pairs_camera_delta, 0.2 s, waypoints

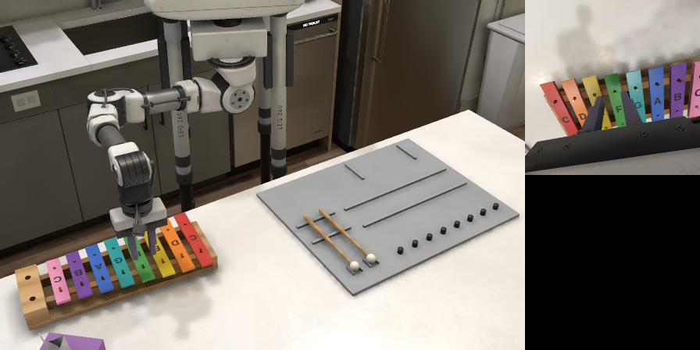R -265 170 1344, -1 82 58, -90 24 -36, 30. Base. Camera 1041, 0 -81 -59

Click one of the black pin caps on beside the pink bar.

position x=+57 y=-6 z=+8 rotation rx=+0.5 ry=+0.3 rz=-0.4
